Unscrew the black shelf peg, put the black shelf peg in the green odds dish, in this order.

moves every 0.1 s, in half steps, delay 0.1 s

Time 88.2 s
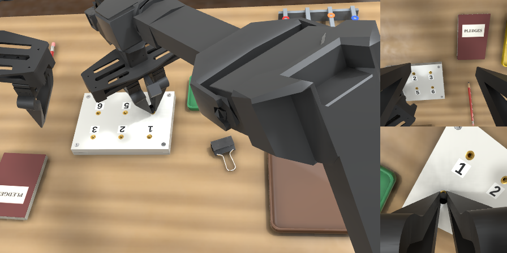C555 R464642359492600497429492430006 L430608334498600500402498519066

R492474502517350509500
R492472502517352509500
R493470504517352509500
R495468503517352509500
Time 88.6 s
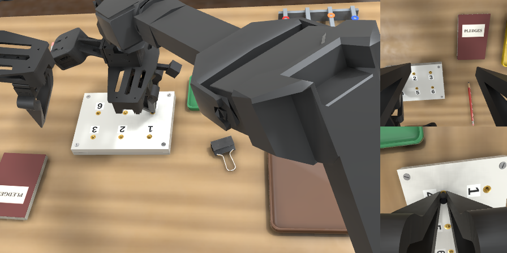C555 R464642359492600496499496400006 L430608334498600500402498519066

R495466503517352509500
R495464503517352509500
R496464505517352509500
R496462505517350509500
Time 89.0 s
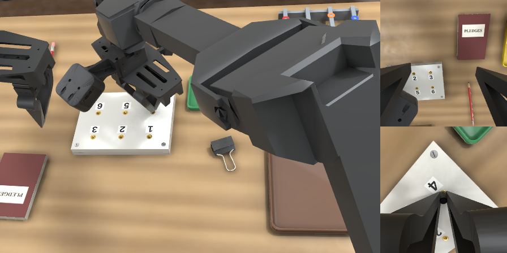C555 R464641358492600495577503436006 L430608334498600500402498519066

R496464505516354507500
R497464506516362507500
R495464507515380506500
R495464507512420505500
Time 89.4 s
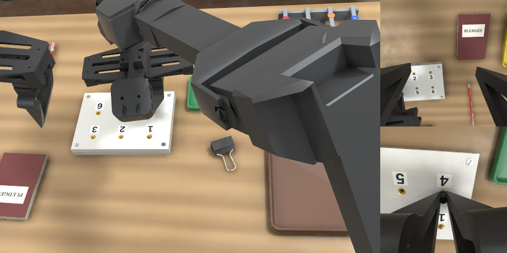C555 R464641358493600494599508515006 L430608334498600500402498519066

R493464508509460504500
hold
hold
R493464508505498504514
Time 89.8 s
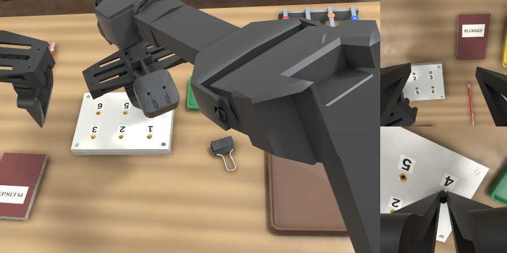C555 R465641358494600494592508539006 L430608334498600500402498519066

hold
hold
hold
R492470509506508503500
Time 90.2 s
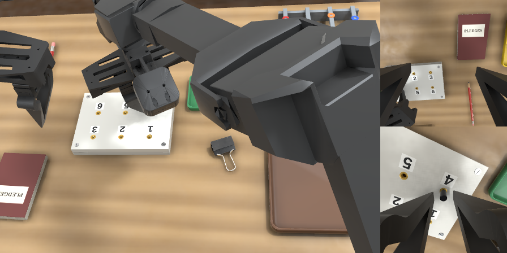C555 R465641358494600493591508540020 L430608334498600500402498519066

R492474509504542502500
R491478508501584502500
R489480509498618501500
R491482508496636500500
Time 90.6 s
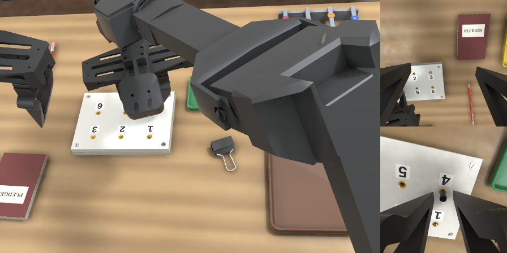C555 R464641358494600494599507511020 L430608334498600500402498519066

R491482505493646499500
R492482507493648499500
R492482507493650499500
R493480508493650499500
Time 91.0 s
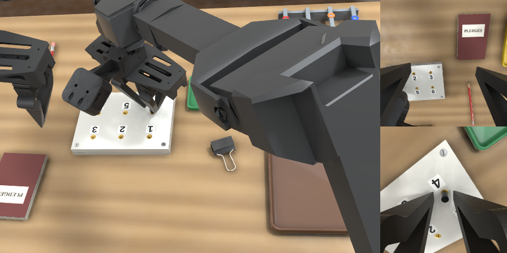C555 R463641359492600495574503433020 L430608334498600500402498519066

R495480507493650499500
R496480509493648499500
R498480508495648498500
R498478508495648498500
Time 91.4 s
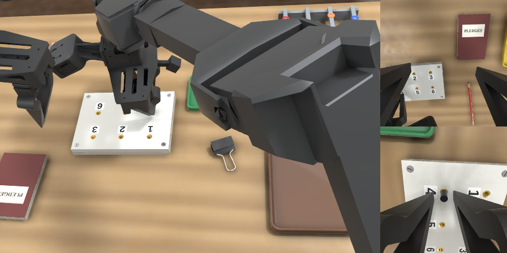C555 R463641359491600496483495402020 L430608334498600500402498519066

R498478508494648497500
R498476508495648498500
R497476506493648499500
R497476506495648498500
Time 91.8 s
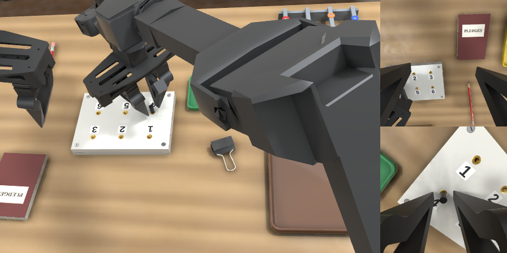C555 R464642360492600497413492452020 L430608334498600500402498519066

R498476505495648498500
R498476505495646498500
R499476503493646499500
R499476503493646499500
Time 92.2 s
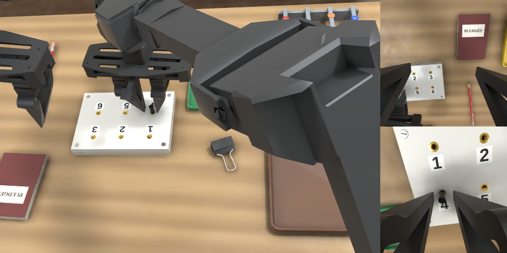C555 R464642360493600498404494527020 L430608334498600500402498519066

R498476501492648498500
R498476501492648498500
R497476502492648498500
R496476505494648497500
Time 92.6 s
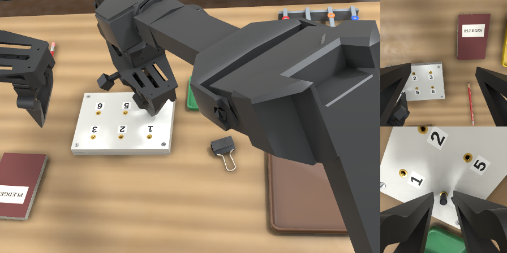C555 R465642359494600496459501591020 L430608334498600500402498519066

R495476503495648498500
R493476504495646498500
R493476504495638498500
R493476504496620500480
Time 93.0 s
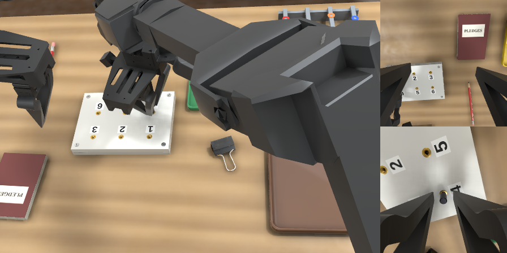C555 R465642359495600495544506589020 L430608334498600500402498519066

R493476504498580501500
hold
hold
R494476506505494504500
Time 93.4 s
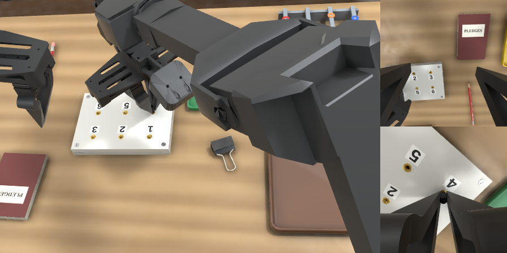C555 R465642358494600495578508561006 L430608334498600500402498519066

R495476507507458505500
R495476507510418506500
R496476509513380507500
R494476510516362507500
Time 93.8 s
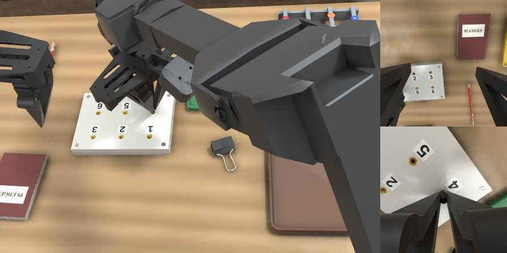C555 R465641358494600495558507581006 L430608334498600500402498519066

R494476510516354507500
R493476511516352507500
R493476511516350507500
R492476509516350507500
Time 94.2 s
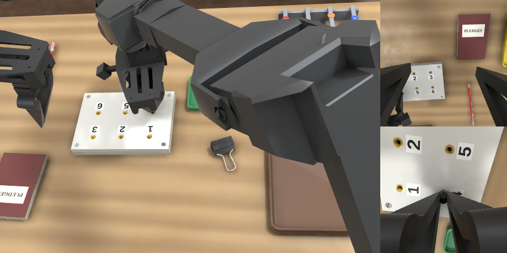C555 R465641359495600496477503597006 L430608334498600500402498519066

R490476510516350507500
R489476509516350507500
R489476509516350507500
R488476507517350509500
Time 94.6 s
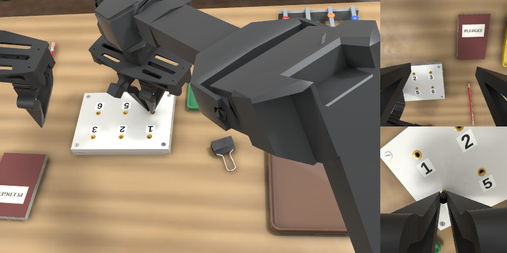C555 R465641360494600497410496543006 L430608334498600500402498519066

R490476506517350509500
R490476506517350509500
R490476503517350509500
R490476503517352509500
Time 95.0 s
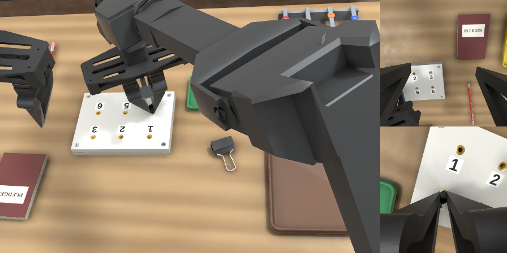C555 R464641360493600497410492457006 L430608334498600500402498519066

R490476503517352509500
R492476502517352509500
R492474502517352509500
R494472501517352509500
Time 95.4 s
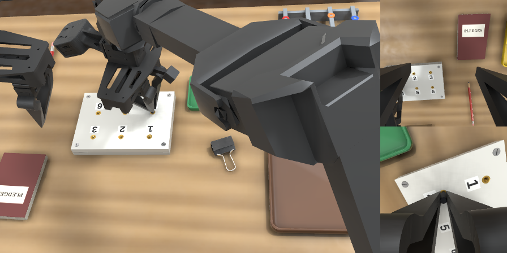C555 R463641359492600496477495403006 L430608334498600500402498519066

R495470503517352509500
R495468503517350509500
R496464505517350509500
R496464505517352509500
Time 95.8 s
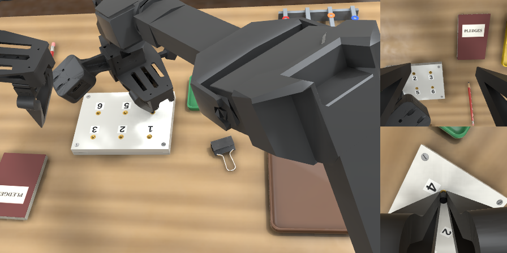C555 R464641358492600495561501421006 L430608334498600500402498519066

R497464506517352509500
R497464506516354507500
R497464506516362507500
R496464509516380507500
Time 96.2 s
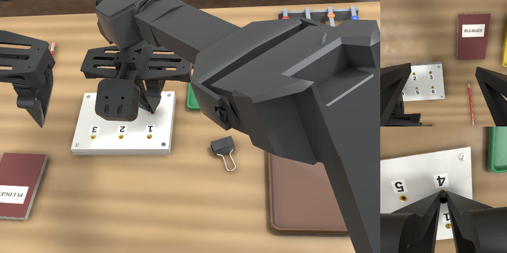C555 R464641358493600494600507506006 L430608334498600500402498519066

R496464509512420505500
R493464508509460504500
hold
hold
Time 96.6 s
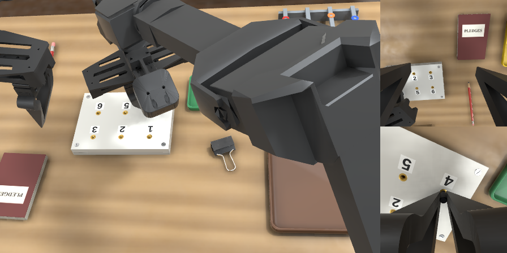C555 R465641358494600494592508539006 L430608334498600500402498519066

R493464508505498504514
hold
hold
hold
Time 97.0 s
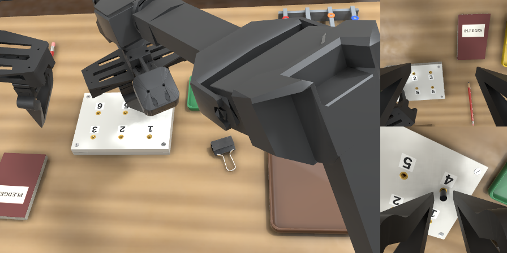C555 R465641358494600493591508540020 L430608334498600500402498519066

R492470509507508505500
R492474509504542502500
R492478509501584502500
R491480508498620501500
R491482508496638500500
